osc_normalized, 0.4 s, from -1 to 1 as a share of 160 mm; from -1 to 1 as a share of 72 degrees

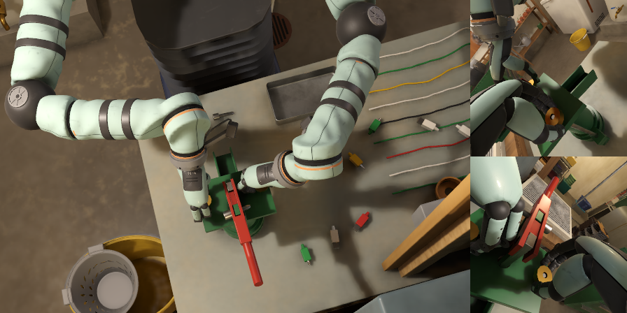R 573 -103 220, 0 1 -100, 96 -28 -1, 25, tips 13 20 104, 20 58 105, 5 58 105. L 573 9 219, 0 0 -100, 15 99 0, 24, tips 13 -21 104, 20 -58 106, 6 -58 105. Base. Camera 879 -21 1303, -33 0 -94, 26 96 -9

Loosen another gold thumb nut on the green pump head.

[-0.008, 0.000, 0.003, 0.003, -0.002, 0.658, 0.90, 0.020, 0.189, -0.086, -0.010, -0.105, -0.033, 0.000, -0.103, -0.050, -0.009, -0.001, 0.005, 0.001, -0.006, 0.659, 0.87, 0.013, -0.120, -0.055, -0.008, 0.061, -0.018, -0.002, 0.060, -0.024, 0.000, 0.000, 0.000]
